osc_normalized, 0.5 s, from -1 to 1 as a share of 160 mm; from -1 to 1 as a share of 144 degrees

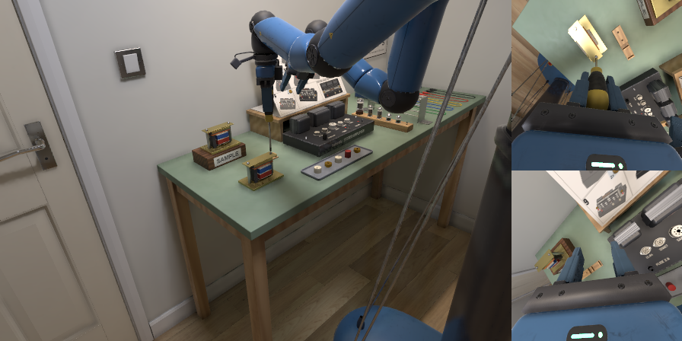R 449 -476 236, 45 -32 -83, -84 -45 -28, 50. L 473 -254 240, 0 0 -100, 14 -99 0, 30. Base. Camera 211 691 538, 28 -84 -47, -96 -28 -7

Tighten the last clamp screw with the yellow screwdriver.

[0.000, 0.000, 0.000, 0.000, 0.000, 0.000, -0.07, 0.019, -0.001, 0.005, 0.000, 0.000, 0.409, 1.00, 0.000, 0.000, 0.000]
